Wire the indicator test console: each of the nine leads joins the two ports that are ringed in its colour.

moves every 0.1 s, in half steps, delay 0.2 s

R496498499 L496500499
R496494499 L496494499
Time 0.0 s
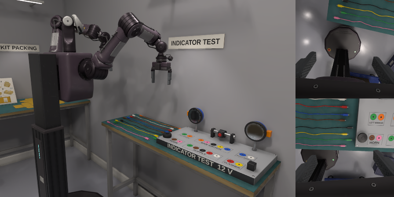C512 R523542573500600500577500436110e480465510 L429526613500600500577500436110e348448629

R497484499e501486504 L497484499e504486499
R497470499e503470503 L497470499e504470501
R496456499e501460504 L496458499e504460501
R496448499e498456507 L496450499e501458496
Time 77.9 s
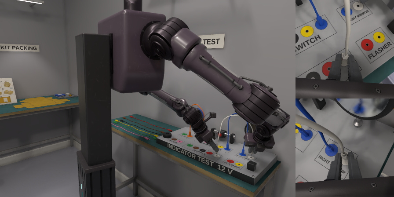C512 R629612486510579561598502481012e574530391 L588612489562578506511499401012e498542552

R496510499 L496512501
R496510499 L496510501
R495512497498500501500 L495512504501500502500
R495514497 L495516504
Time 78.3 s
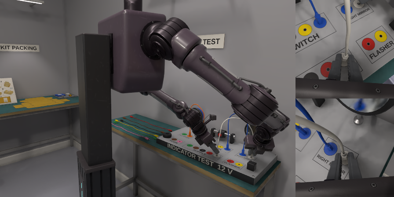C512 R629615486510579561598502481012e574531392 L588614489562578506511499401012e498542551

R495512497 L497514503501500504500
hold
hold
R495516497494500502500 L495518504
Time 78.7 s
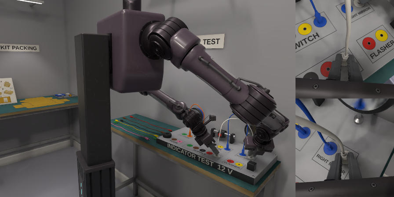C512 R629615485511578561598502481012e574531393 L588615489562578506511499401012e498543551

R492520496 L493522504
R492522494 L494524506502502506500
R492524494495498504500 L494526506
R492520494 L494520506
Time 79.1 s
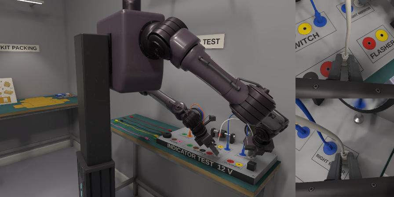C512 R629616485511579561598501480012e574532393 L588616489562578506510499401012e499543551

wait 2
R491520492 L494522506
hold
R494510496496500501500 L495512504501500504500
R496500501500500500510 L496502501500500500510
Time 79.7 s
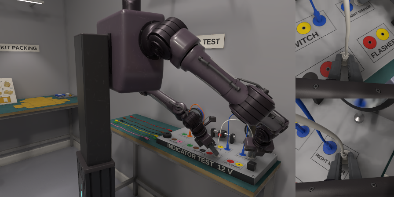C512 R629617485510579561598502481012e574532394 L588616489562578506510499401012e499543550

R496498501500500500508 L498500501500500500508
hold
L498498501500500500500
hold
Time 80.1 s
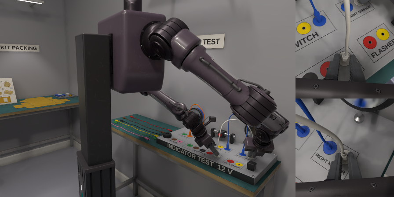C512 R629617485510578561598502481012e574532393 L588616489562578506510499401022e499543551

R496496501
R498496501
R497494499 L496496499e505496503
R497490497 L494490500
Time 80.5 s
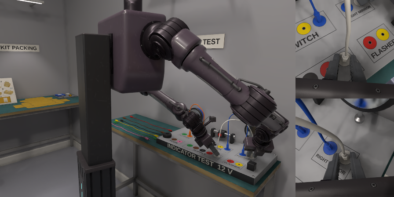C512 R629616486510579561598502481020e574532393 L588616489562578506510499401020e498543551

R496480493 L490478501
R494468489 L485468499
R494452481e506474473 L479454499
R493436477 L472438498
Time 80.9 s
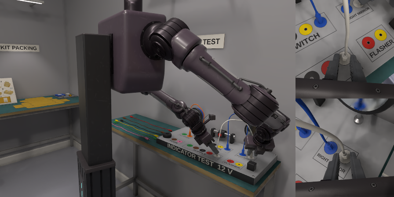C512 R629612484510579561598502481020e574530390 L587612489562578506510499401020e498542553

R493420473 L468422500
R492408469 L466410498
R490400468 L468404500
R483398468500502500500 L474402504
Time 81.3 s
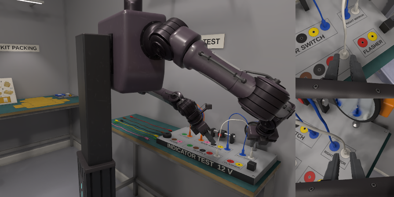C512 R628596478511579561598501481020e573522380 L580595488562578506510499400020e492543557

R476402470500506500500 L488406514
R468410472500510500500 L504414524
R465424477500512500500 L517428532
R467438483500512500500 L527442540502498499500
